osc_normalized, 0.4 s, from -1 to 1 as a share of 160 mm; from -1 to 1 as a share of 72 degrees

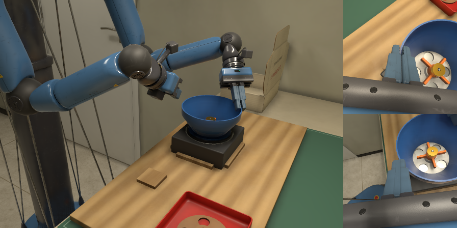R 438 114 211, -1 79 -62, 100 1 0, 0. L 588 240 163, 49 -57 -66, -77 -64 -2, 5. Base. Camera 882 -565 557, -50 74 -46, 82 57 2

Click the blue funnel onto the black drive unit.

[-0.001, 0.003, 0.003, 0.000, 0.000, 0.000, 0.15, 0.000, -0.001, -0.006, 0.002, -0.001, 0.000, 0.15, 0.000, 0.000, 0.000]
